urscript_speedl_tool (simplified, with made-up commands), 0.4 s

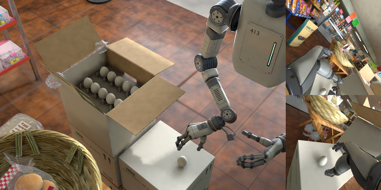R 165 1199 834, -33 93 -15, -93 -35 -12, 81, tips 15 -1 124, 24 95 126, 6 95 125, -10 40 66, -21 39 59. L 330 991 693, -95 0 32, 32 -3 95, 96, tips 15 12 123, 21 -106 124, 4 -106 125, -13 -107 122, -28 -104 102. Camera 1924, -2 72 69, 100 3 0

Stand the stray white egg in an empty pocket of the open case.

right: speedl(in_tool([0.020, 0.011, 0.081, 0.00, 0.00, 0.00]), a=5)
right: rq_move(68)
right: set_thumb([0.000, 0.016, 0.000])
right: set_index([0.000, -0.014, 0.000])
right: set_middle([0.000, -0.018, 0.000])
right: set_ring([0.000, 0.000, 0.000])
right: set_little([0.000, 0.000, 0.000])
left: speedl(in_tool([0.000, 0.000, 0.000, 0.00, 0.00, 0.00]), a=5)
left: rq_move(0)
left: set_thumb([0.000, 0.000, 0.000])
left: set_index([0.000, 0.000, 0.000])
left: set_middle([0.000, 0.000, 0.000])
left: set_ring([0.000, 0.000, 0.000])
left: set_little([0.000, 0.000, 0.000])
